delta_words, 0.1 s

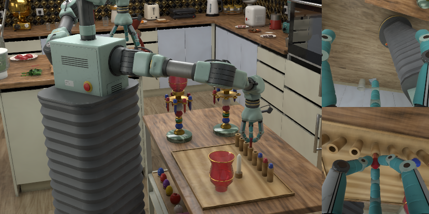R 359 774 1682, 0 100 0, -14 0 -99, 13, tips 0 -14 146, 12 7 146, -14 8 146. L -201 434 2174, 0 100 0, 83 0 -55, 142, tips 0 82 147, 71 -41 147, -71 -41 147. Base. Camera 883, -1 34 94, 100 4 0

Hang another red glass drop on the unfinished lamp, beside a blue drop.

R up 51 away 5 ccw 2 close 13t500509495i487493493m512493493 L right 0 tipaway 0 B500500500
